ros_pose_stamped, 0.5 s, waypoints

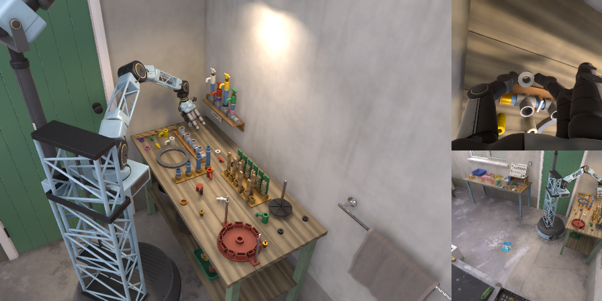R 927 67 74, 9 -20 -98, -34 -93 16, 30, tips 0 -29 176, 30 107 171, 0 24 178, -30 107 171. Base. Camera -801 -874 1291, 75 29 -59, 39 -92 5
pose: {position: {x: 0.9272, y: 0.0672, z: 0.0744}, orientation: {x: 0.980, y: -0.167, z: 0.061, w: 0.091}}
gripper: {position: 0.0298}
thumb: {thumb_x: 0.0000, thumb_y: -0.0287, thumb_z: 0.1758}
index: {index_x: 0.0303, index_y: 0.1065, index_z: 0.1713}
middle: {middle_x: 0.0000, middle_y: 0.0244, middle_z: 0.1778}
ring: {ring_x: -0.0303, ring_y: 0.1065, ring_z: 0.1713}
base: {forward: 0.0000, left: 0.0000, turn_left: 0.000}

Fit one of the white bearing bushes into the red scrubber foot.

pose: {position: {x: 0.8211, y: 0.0196, z: 0.1327}, orientation: {x: 0.982, y: -0.153, z: 0.061, w: 0.090}}
gripper: {position: 0.0138}
thumb: {thumb_x: 0.0000, thumb_y: -0.0159, thumb_z: 0.1717}
index: {index_x: 0.0303, index_y: 0.1076, index_z: 0.1708}
middle: {middle_x: 0.0000, middle_y: 0.0043, middle_z: 0.1707}
ring: {ring_x: -0.0303, ring_y: 0.1076, ring_z: 0.1708}
